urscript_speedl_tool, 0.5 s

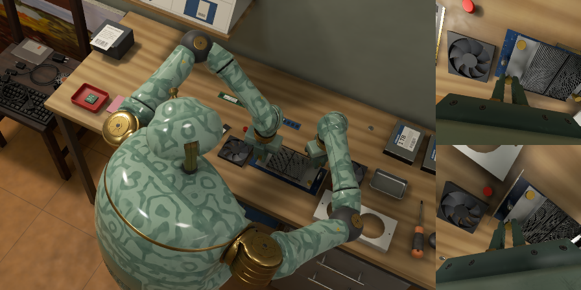R 359 1369 847, 0 100 1, -95 1 -32, 15. L 171 1372 872, -1 100 -1, 92 0 -40, 15. Base. Camera 1419, 2 83 56, 100 -2 0

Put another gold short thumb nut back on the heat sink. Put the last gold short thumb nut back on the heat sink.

speedl(in_tool([0.000, 0.000, 0.021, 0.00, 0.00, 0.00]), a=5) # right
rq_move(233) # right
speedl(in_tool([-0.001, 0.001, 0.022, 0.00, 0.00, 0.00]), a=5) # left
rq_move(233) # left
set_base([0.000, 0.000, 0.000])
